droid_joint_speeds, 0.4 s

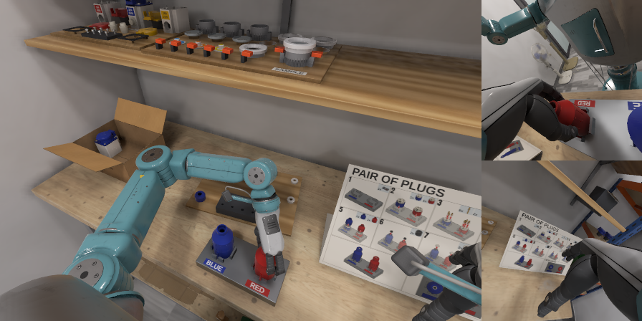R joints 116 21 -51 100 70 -113 66, 491 -75 342, 9 11 -99, 99 6 10, 96, tips 15 -12 123, 21 106 124, 4 106 125. L joints 102 57 -81 111 124 -75 -53, 414 176 101, -1 -1 -100, 26 96 -1, 51, tips 15 -12 124, 21 -79 125, 4 -79 126. Torso joints 246. Base. Camera 202 -31 668, 42 64 -65, 84 -55 0

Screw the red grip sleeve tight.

[-0.01, 0.00, 0.00, 0.01, 0.00, 0.00, 0.00, 0.00, 0.000, 0.000, 0.000, 0.000, 0.000, 0.000, 0.000, 0.000, 0.000, -0.04, -0.59, 0.04, -0.58, 0.18, -1.02, -1.40, 0.48, 0.001, 0.030, 0.003, 0.001, -0.020, 0.002, 0.000, -0.014, 0.002, 0.003, 0.000, 0.000, 0.000]
